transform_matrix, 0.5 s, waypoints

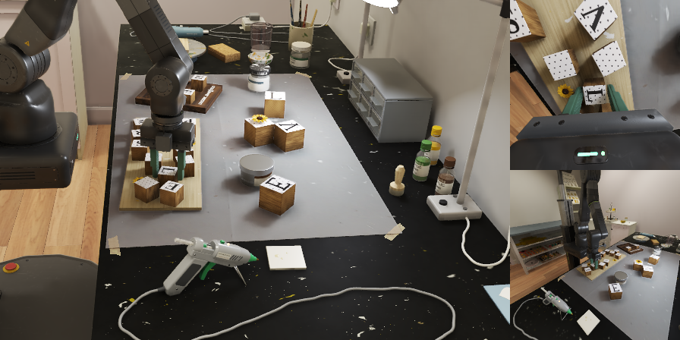R 395 -192 40, 0 0 -100, 97 -26 -1, 46. Base. Camera 371 -1443 764, 15 86 -49, 99 -15 5
matrix: 0.257 0.966 -0.005 0.395 0.966 -0.257 0.003 -0.192 0.001 -0.005 -1.000 0.040; gripper: 0.046
base: 0.000 0.000 0.000

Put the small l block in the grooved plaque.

matrix: 0.257 0.966 -0.005 0.395 0.966 -0.257 0.003 -0.192 0.002 -0.006 -1.000 0.041; gripper: 0.031
